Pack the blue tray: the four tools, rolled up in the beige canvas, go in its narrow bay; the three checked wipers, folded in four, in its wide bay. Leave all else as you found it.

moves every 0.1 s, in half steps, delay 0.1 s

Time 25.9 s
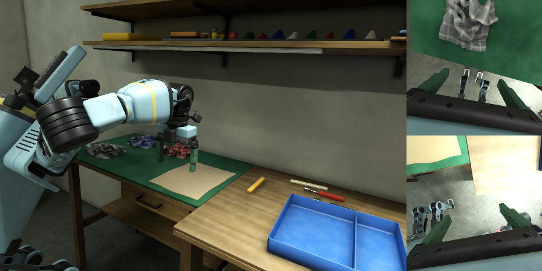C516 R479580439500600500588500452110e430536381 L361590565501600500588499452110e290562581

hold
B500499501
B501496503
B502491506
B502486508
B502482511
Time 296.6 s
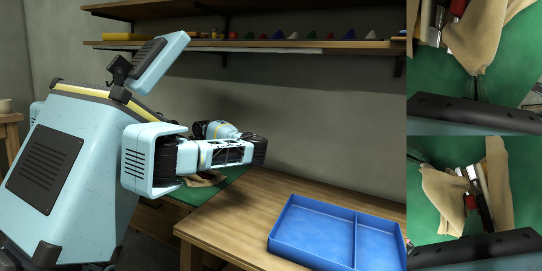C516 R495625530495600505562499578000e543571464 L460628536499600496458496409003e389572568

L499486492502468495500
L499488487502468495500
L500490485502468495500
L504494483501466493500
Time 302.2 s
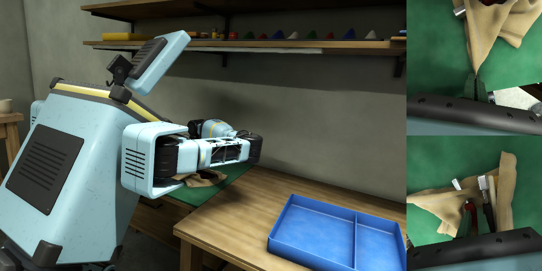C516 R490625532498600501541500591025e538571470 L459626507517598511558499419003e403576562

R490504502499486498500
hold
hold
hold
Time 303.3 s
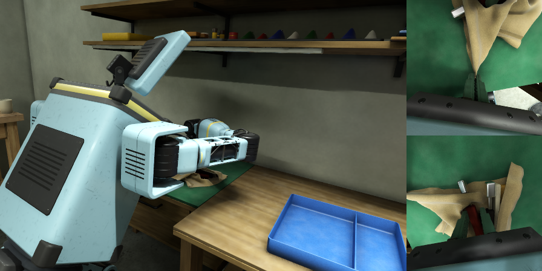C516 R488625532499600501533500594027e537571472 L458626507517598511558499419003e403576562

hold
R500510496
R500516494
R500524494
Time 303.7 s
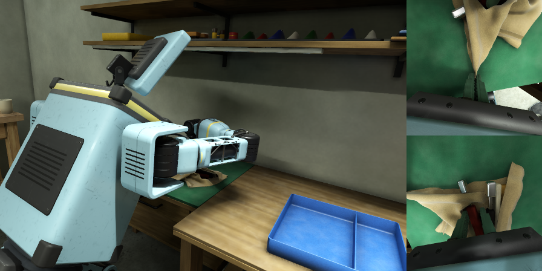C516 R488625531499600501533500594027e537571471 L458626507517598511558499419003e403576562

R501532497
hold
hold
hold
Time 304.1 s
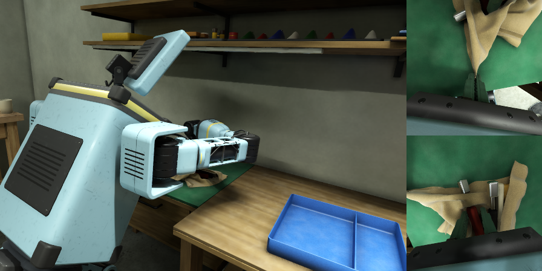C516 R488627530499600499533501594027e537572471 L458626507517598511558499419003e403576562

R502516506
hold
hold
R502502499499502498490
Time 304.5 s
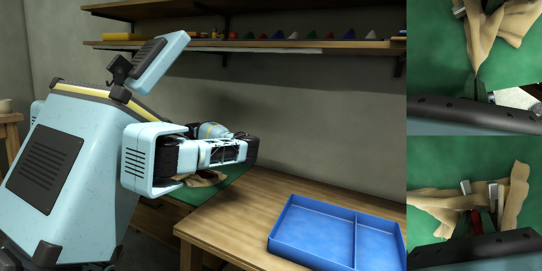C516 R488629531499600501533500594027e537573471 L458626507517598511558499419003e403576562

R502502499499502498490
R500502500500500500490
R500502500500500500491
R500502500500500500491
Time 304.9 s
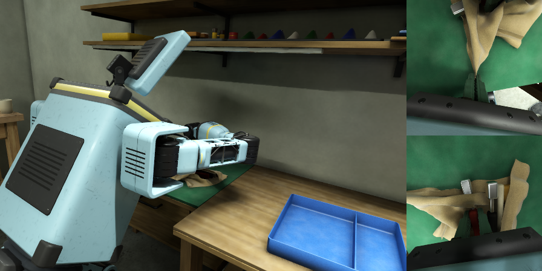C516 R488629531500600501534499594018e537573471 L459626507517598511558499419003e403576562

R500502500498500501491
R500502500498500501491
hold
R499502498500502500500
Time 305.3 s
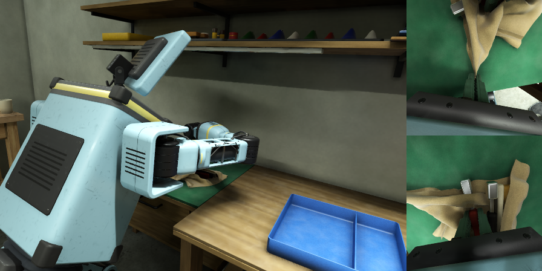C516 R488629531500600500533500594017e537573471 L458626507517598511558499419003e403576562

hold
hold
R494494502500500506500
R489488505503500512500
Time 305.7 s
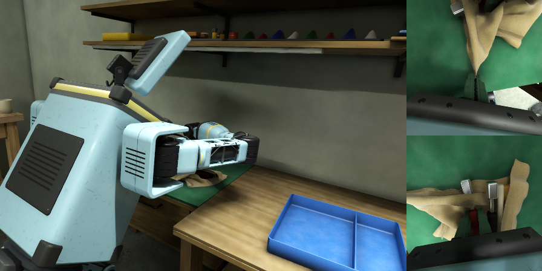C516 R487628531498600501534500594017e537573471 L458626507517598511558499419003e403576562

R487484505504500516500
R486482504504500516500
R490480502505500513500
R493478503505500511500
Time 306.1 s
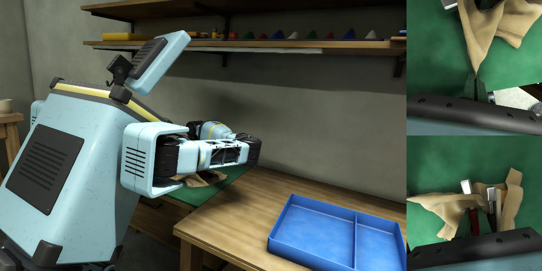C516 R485625532488599504534500594017e539574469 L458626507517598511558499419003e403576562

R491478504505500511500
R491480504503500512500
R493480503503500512500
R494482502504500509500
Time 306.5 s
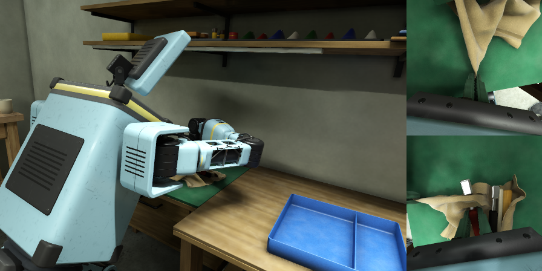C516 R483620533479598506534501594017e540574467 L459626507517598511558499419003e403576562

R496488502502500506500
hold
hold
hold
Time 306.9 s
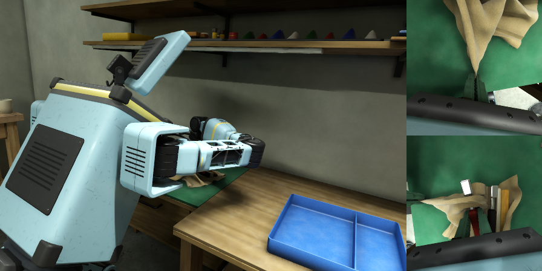C516 R483619533477597507533501594017e540574467 L459626507517598511558499419003e403576562

hold
hold
hold
R500500500502490499500 L493496509500502500500
R501500502500480496500 L486492519500506500500
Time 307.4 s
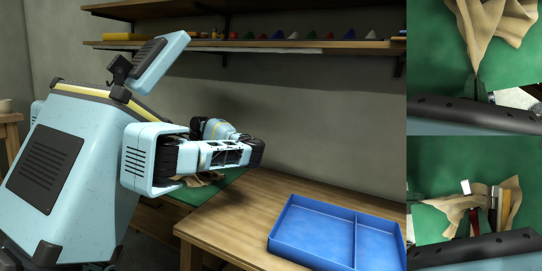C516 R483619533477597507532500595017e540574467 L458626507517598511558499419003e402576563

R502498504500476494500 L482490525500506500500
R502498504500476494500 L483490527500506500500
R502500504500476494500 L483490527500508500500
R500500504500474494500 L483490527500508500500
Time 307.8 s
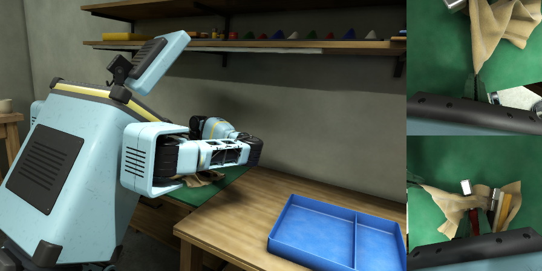C516 R483619534481598504515499599017e538573470 L455624513518598510554499416003e394574566

R502498504501474493500 L483488527500506500500
R502498504501476493500 L481488527500506500500
R502498504500476494500 L483490527503506501500
R502498506500474494500 L483490527503506501500
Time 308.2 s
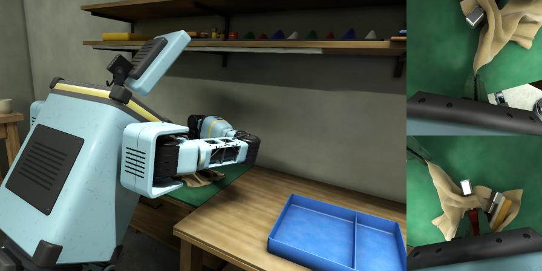C516 R484619535485599500495499600017e536572472 L451622519518598510549499413003e386572569

R502500506500476496500 L483490527500508500500
R502500504500478496500 L484490524500508500500
R502500504500480496500 L487492521
R502498504500486496500 L491494515500504500500
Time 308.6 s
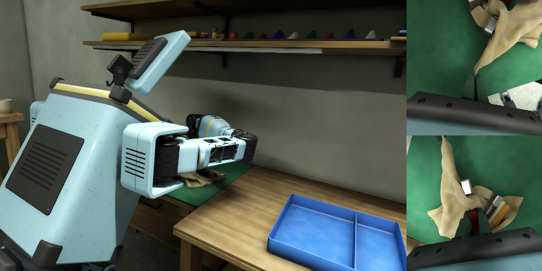C516 R484619536489599498477499597017e535571474 L447619524518598509545500411003e379571570

R501498502501492497500 L495496509
hold
hold
hold
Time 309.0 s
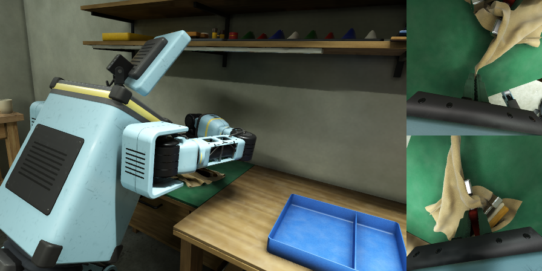C516 R484619536491600498472499596017e534571475 L446619526519598509543500410003e377571571

hold
L497500499
L495500498
L490500498
L488500498
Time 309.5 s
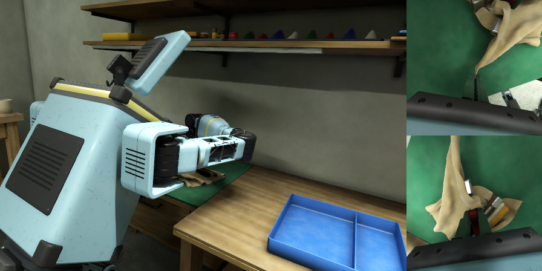C516 R484619536491600498472499596017e534571475 L445619526519598509543500410003e377571571

L488500497
L490500496
L490500496
R500500500 L488502497
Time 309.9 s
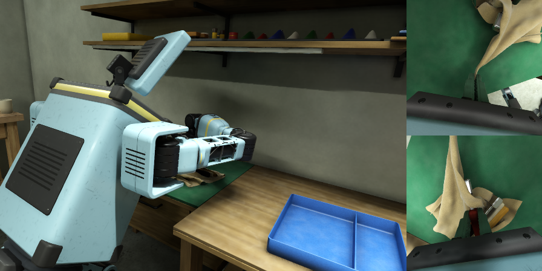C516 R484619536491600498472499596017e534571475 L443619525519598509544500410003e375571571

L488502497
L486500497
L486500497
L485500495
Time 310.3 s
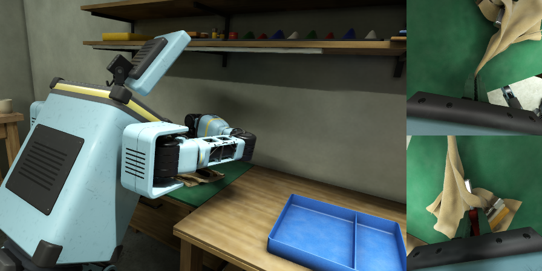C516 R484619536491600498473499596017e534571475 L441619524519598509544500410003e373571571

R504498500 L485500495
L483502496
L482502494
L481502495
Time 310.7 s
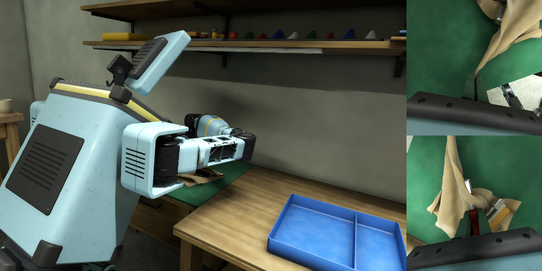C516 R483619536490599498472499596017e534571475 L439619524520598509543500410003e372571571

L481502495
L481502495
L478502494
L478502494
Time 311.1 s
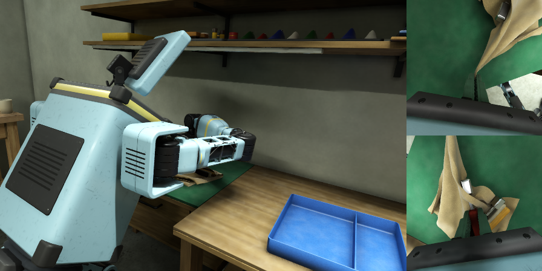C516 R483619536490599498472499596017e534571475 L437619523520597509543500410003e370571571

L478502494
hold
hold
hold
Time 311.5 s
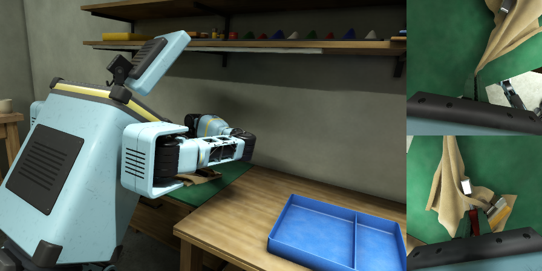C516 R483619536490600498472499596017e534571475 L435619523520597509543500410003e369571571

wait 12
R514498503
R517498504
R519498505 L490502498
R521498504
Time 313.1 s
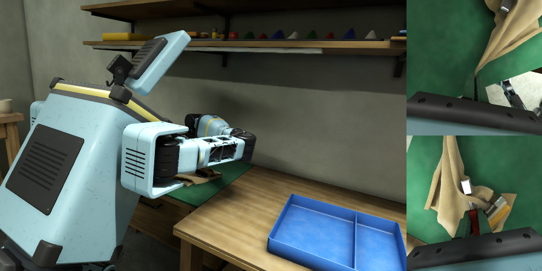C516 R484619536490599498472499596017e534571475 L436619523520597509543500410003e369571571

R523498503 L488502498
R526498504
R526498504
R526498504
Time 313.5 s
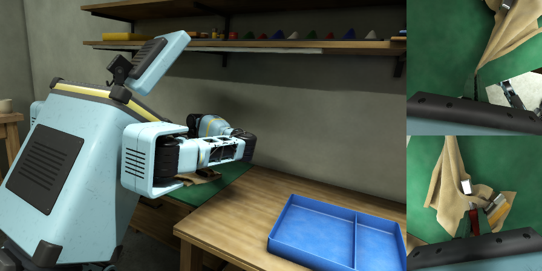C516 R485619537490599498472499596017e535571474 L436618523521597510543500410003e369571571

R526498504
R526498504
R524500505
R524500505
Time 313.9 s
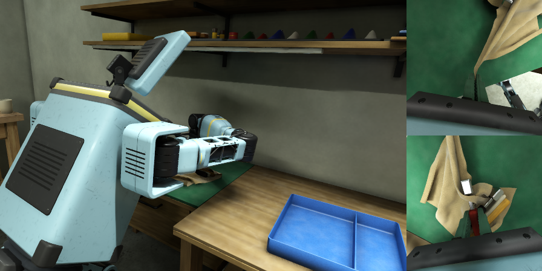C516 R488619537490599498472499596017e535571474 L436618523521597509543500410003e369571571

R524498505
R523498503
R523498503
R523500503
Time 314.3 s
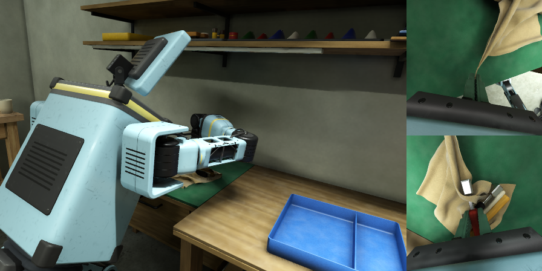C516 R490619538490599498472499596017e536571473 L435619523520598509543500410002e369571571

R521500504
R519500503
R504498500
R503498501499500498500
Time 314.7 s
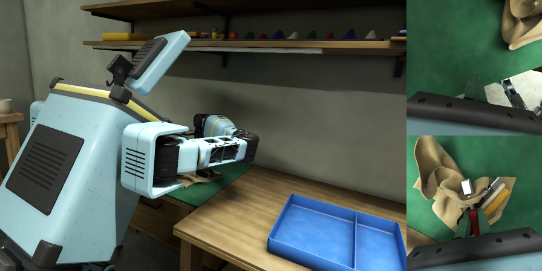C516 R493619539491600498472499596017e536571472 L434619523519598509543500410000e369571571

hold
R500500500
hold
hold
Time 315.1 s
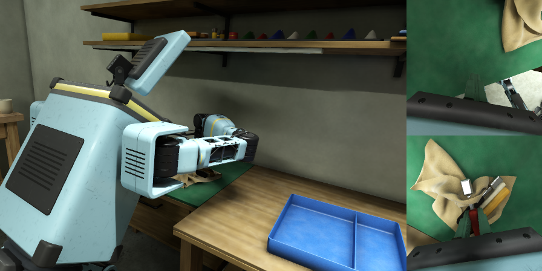C516 R494619539492600498472500596017e536571473 L434619523519598509544500410000e369571571

hold
L515494505501502497510
L532486508501506497525
L546480511501508497500
L553478512502510495521
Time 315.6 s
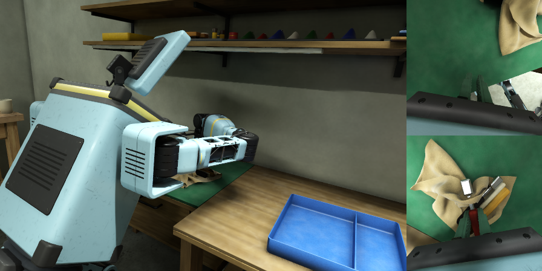C516 R494619539492600498472500596017e536571473 L439617524520598509541500409025e372570571

L556474515503510492500
R500498500 L558474514501510493516
L556476513502510495500
L551478513502508495510
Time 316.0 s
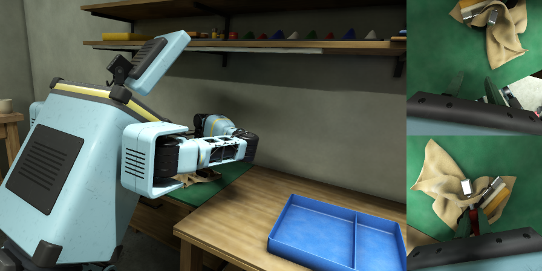C516 R494619539492600498472500596017e536571473 L451611527525596509534500406055e379567570

L544480512502506495500
L537484510502506495505
L529488507501506497500
L521490504501504497500
